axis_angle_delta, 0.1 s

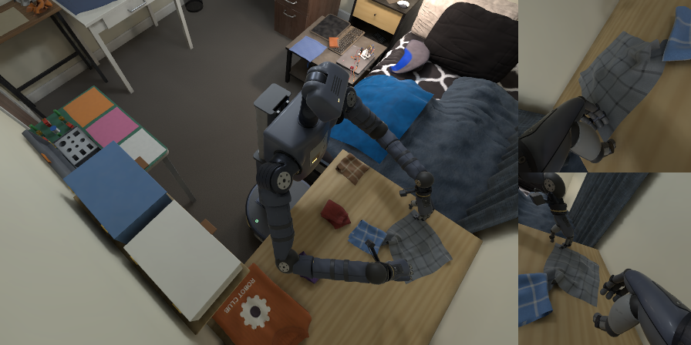R 611 -145 143, 14 16 -98, 66 72 21, 34, tips 15 22 124, 21 72 125, 4 71 125, -13 73 121, -27 75 110. L 607 202 -2, -4 12 -99, -85 52 10, 29, tips 15 -25 124, 20 -70 126, 4 -69 125, -12 -70 121, -28 -72 109. Base. Camera 301 -566 1310, -29 33 -90, 79 62 -3

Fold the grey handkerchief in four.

right position: 0.1 0.0 0.0; gripper: 3.5; thumb: 0.0 0.0 0.0; index: 0.0 0.0 0.0; middle: 0.0 0.0 0.0; ring: 0.0 0.0 0.0; little: 0.0 0.0 0.0
left position: -0.5 2.0 -0.4; rotation: 0.01 0.13 -0.99 4.5; gripper: 3.0; thumb: 0.0 0.0 0.0; index: 0.1 0.0 -0.1; middle: 0.0 0.0 0.0; little: 0.1 0.0 0.0
base: 0.0 0.0 0.0
